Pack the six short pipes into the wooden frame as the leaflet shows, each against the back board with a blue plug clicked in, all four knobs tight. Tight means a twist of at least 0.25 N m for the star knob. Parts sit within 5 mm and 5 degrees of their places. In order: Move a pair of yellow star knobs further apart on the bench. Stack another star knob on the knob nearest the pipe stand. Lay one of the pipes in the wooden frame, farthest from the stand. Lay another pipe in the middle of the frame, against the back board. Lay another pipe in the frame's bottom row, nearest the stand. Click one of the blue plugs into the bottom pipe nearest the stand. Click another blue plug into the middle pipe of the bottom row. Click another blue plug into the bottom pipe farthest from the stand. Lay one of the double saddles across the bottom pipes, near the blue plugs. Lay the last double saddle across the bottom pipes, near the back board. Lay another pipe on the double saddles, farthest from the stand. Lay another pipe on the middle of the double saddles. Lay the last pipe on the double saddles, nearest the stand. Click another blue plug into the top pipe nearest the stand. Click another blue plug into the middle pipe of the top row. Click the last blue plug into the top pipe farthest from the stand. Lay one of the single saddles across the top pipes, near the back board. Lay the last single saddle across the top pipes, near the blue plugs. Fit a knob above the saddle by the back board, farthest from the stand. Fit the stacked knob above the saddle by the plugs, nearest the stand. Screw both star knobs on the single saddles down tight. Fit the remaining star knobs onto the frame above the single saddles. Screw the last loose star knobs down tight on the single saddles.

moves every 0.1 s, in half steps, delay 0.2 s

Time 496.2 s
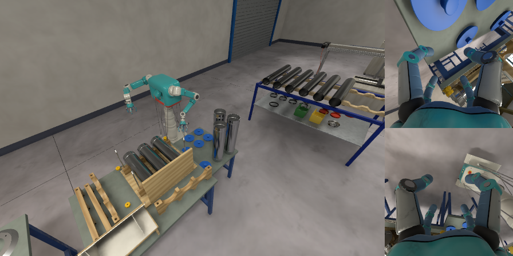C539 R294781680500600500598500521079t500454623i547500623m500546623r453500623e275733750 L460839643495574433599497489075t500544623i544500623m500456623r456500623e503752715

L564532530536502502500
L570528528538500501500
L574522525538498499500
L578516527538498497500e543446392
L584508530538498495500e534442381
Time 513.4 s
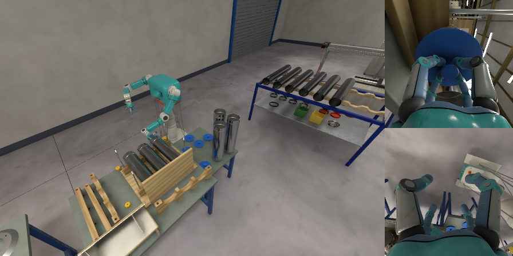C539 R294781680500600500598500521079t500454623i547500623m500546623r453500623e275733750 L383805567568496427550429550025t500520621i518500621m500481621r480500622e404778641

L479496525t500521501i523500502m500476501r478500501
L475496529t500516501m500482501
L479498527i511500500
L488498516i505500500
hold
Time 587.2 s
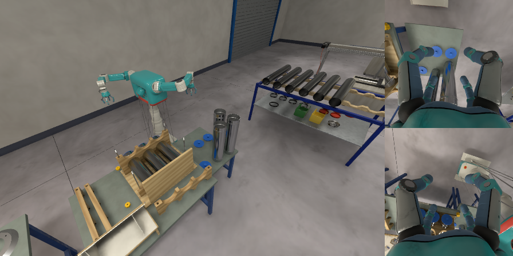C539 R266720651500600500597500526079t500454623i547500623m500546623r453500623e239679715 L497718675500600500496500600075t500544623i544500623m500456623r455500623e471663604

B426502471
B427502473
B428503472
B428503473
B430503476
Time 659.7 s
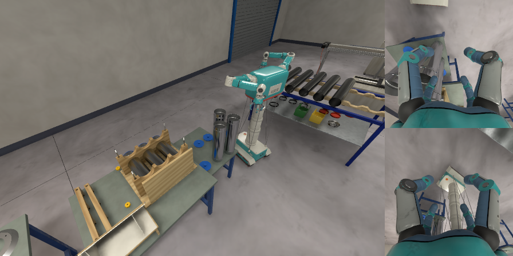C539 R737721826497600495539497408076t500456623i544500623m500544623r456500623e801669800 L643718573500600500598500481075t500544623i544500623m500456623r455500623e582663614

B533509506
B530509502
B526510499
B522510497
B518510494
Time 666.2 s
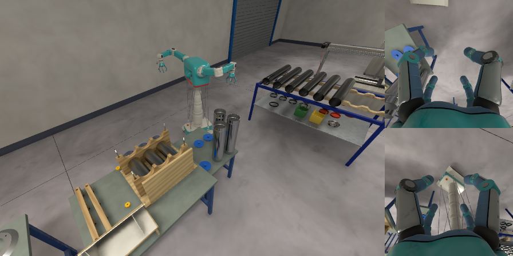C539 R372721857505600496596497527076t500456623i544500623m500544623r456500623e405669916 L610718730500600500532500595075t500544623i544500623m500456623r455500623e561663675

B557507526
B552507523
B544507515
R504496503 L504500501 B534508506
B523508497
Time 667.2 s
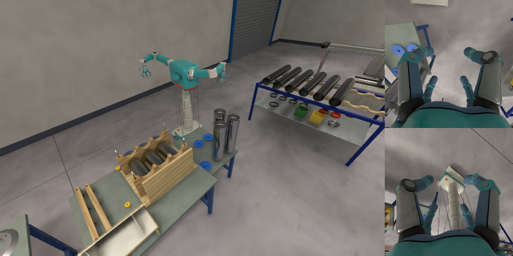C539 R329721814505600497590496543076t500456623i544500623m500544623r456500623e356669882 L585718731500600500515500599075t500544623i544500623m500456623r455500623e548663669

hold
hold
hold
hold
hold
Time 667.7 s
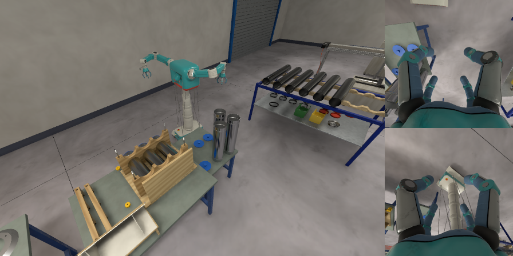C539 R329721814505600497590497543076t500456623i544500623m500544623r456500623e356669882 L586718731500600500515500599075t500544623i544500623m500456623r455500623e548663669

Lt500503500i503500500m500498500r498500500 B500500500
Lt500511500i511500500m500489500r489500500
Lt500516500i519500500m500481500r481500500
Lt500525500i525500500m500475500r475500500
Lt500526496i527500495m500473495r473500495
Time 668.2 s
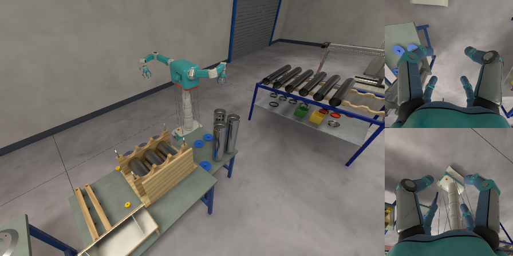C539 R329721814505600497590496543076t500456623i544500623m500544623r456500623e356669882 L585718731500600500515500599094t500554623i553500624m500447623r446500623e548663669

Lt500524492i525500491m500475491r475500491
Lt500516492
Lt500507495i509500494
Lt500503498i504500497
Lt500501499
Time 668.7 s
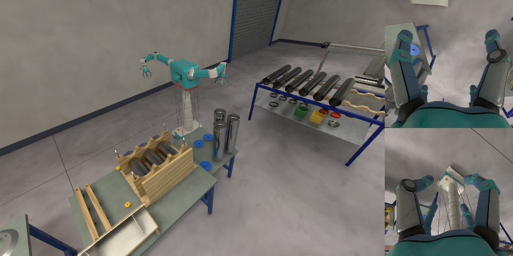C539 R329721814505600497590496543076t500456623i544500623m500544623r456500623e356669882 L585718731500600500515500599126t500585616i584500616m500416616r415500616e548663669

hold
hold
L502498500
L518510486504498501500
L538524469508498503500
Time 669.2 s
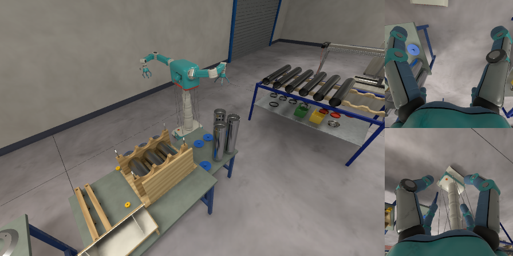C539 R329721814505600497590496543076t500456623i544500623m500544623r456500623e356669882 L586718731500600500515500599126t500587614i586500614m500414615r413500615e548663669

L557536455513498504500
L568542445515496504500
L573544441514494502500
L575542440512494501500
L577534438508496499500
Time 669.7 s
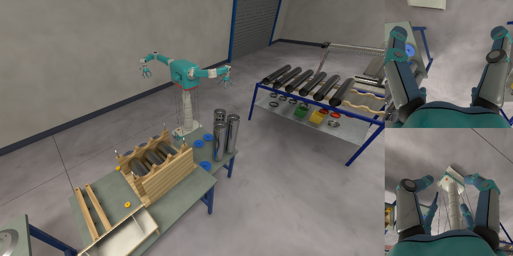C539 R329721814505600497590496543076t500456623i544500623m500544623r456500623e356669882 L599727720497599510512490599126t500587614i586500614m500414615r413500615e547664668

L579526438502496498500
L581510442494494497500
L584492445485494494500
L575476456479494493500
L562470466479496495500
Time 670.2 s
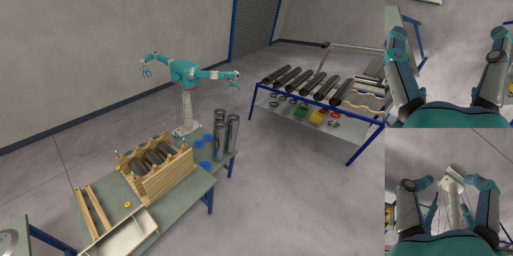C539 R329721814505600497590496543076t500456623i544500623m500544623r456500623e356669882 L621734703497599512507488599126t500587614i586500614m500414615r413500615e556672675

L538476479485498496500
L513488492
hold
hold
hold
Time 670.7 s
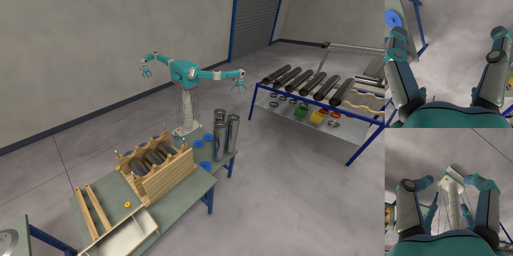C539 R329721814505600497590496543076t500456623i544500623m500544623r456500623e356669882 L631729697500600501504499600126t500587614i586500614m500414615r413500615e561675681

hold
B501500502
B505500509
B511500520
R498500496 L498498500 B517500532
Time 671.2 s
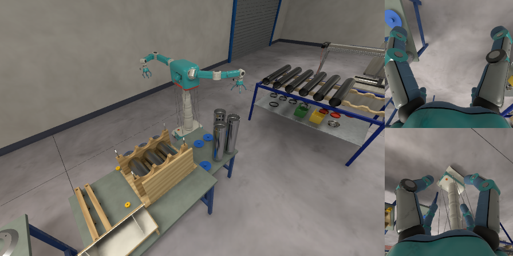C539 R328721813505600497590497544076t500456623i544500623m500544623r456500623e354669881 L632729698500600500504500600126t500587614i586500614m500414615r413500615e561675681

R497500494 B523500543
L500496502 B529500553
B533501561
R498498496 L500498498 B536501568
B540501575
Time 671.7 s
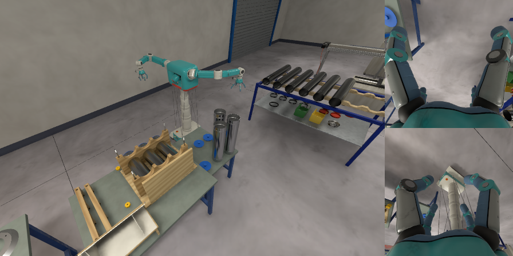C539 R317721786506600498583497556076t500456623i544500623m500544623r456500623e330669852 L633729715500600500490500599126t500587614i586500614m500414615r413500615e566675690

R500498500 L500498504 B542502578
L500498498500498500500 B542503580
L500500500 B542503580
B541504575
B538505566
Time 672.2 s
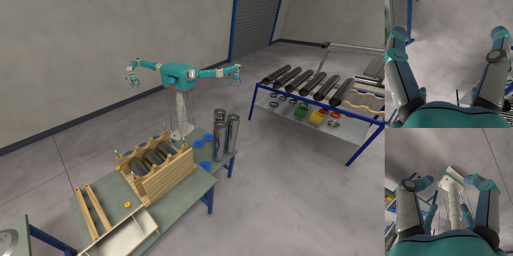C539 R305721730506600500564496577076t500456623i544500623m500544623r456500623e298669796 L629729749500600500462500592126t500587614i586500614m500414615r413500615e571675708

L502498498 B535506558
B531507545
R500498504 L502498500 B526508530
L504500498500502500500 B519508515
R499496506 L502500500 B513509504
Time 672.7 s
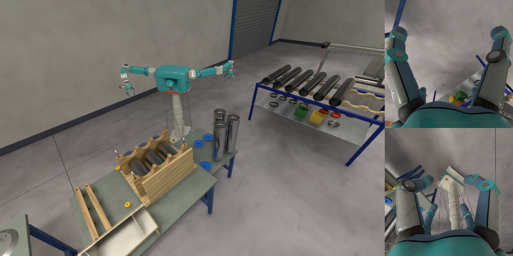C539 R309721674506600502540496592076t500456623i544500623m500544623r456500623e285669743 L614729784500600500437500578126t500587614i586500614m500414615r413500615e571675726

B508510499
B505510493
B509510485
B515510474
R499500494 L499496490 B521509456
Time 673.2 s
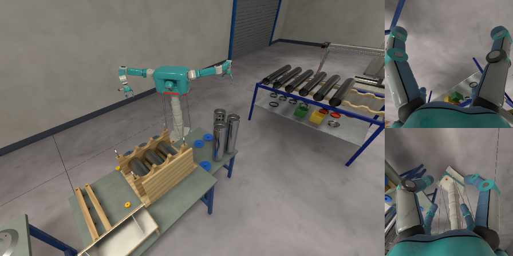C539 R308721670506600501539497592076t500456623i544500623m500544623r456500623e283669738 L613729783500600500437500578126t500587614i586500614m500414615r413500615e570675724

B526508435
R498500500 L501496494 B531507419
B536505408
R498498500 L500498496 B540504400
R496500499 B542503395
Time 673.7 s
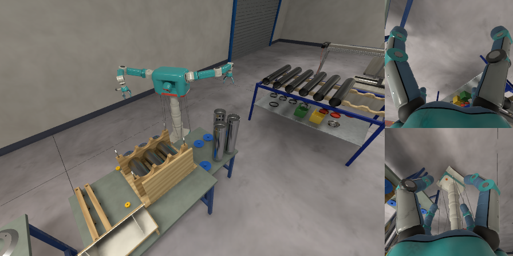C539 R298721673506600501549497587076t500456623i544500623m500544623r456500623e280669745 L613729749500600500446500584126t500587614i586500614m500414615r413500615e562675690

L500496498 B544502391
R502496504 B546500391
B545499397
B543499402
L500500502 B540498408
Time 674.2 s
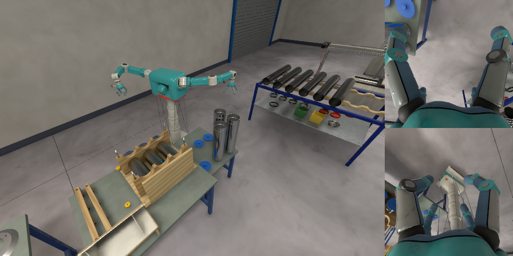C539 R274721694506600499574496568076t500456623i544500623m500544623r456500623e281669767 L598729668500600500475500597126t500587614i586500614m500414615r413500615e535675633

R504496500 L504502501 B536496422
L500498504 B531494438
L499496506 B525494453
R502496500 L503498506 B519493470
B512492488
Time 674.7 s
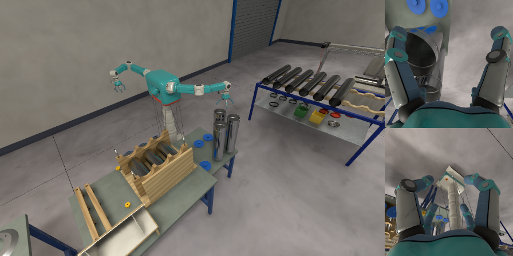C539 R265722716506600497588496547076t500456623i544500623m500544623r456500623e290669786 L572729610500600501500499600126t500587614i586500614m500414615r413500615e499675589

R502496498 L505498505
R500498502
hold
hold
hold
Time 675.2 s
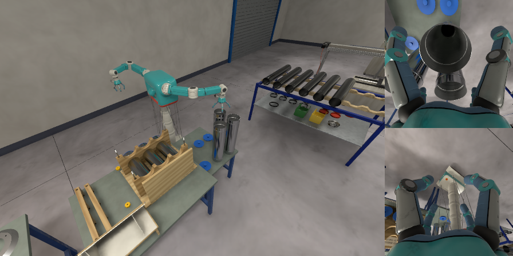C539 R263721718505600497590496544076t500456623i544500623m500544623r456500623e289669786 L566729602500600501504499600126t500587614i586500614m500414615r413500615e495675586

hold
hold
hold
hold
hold
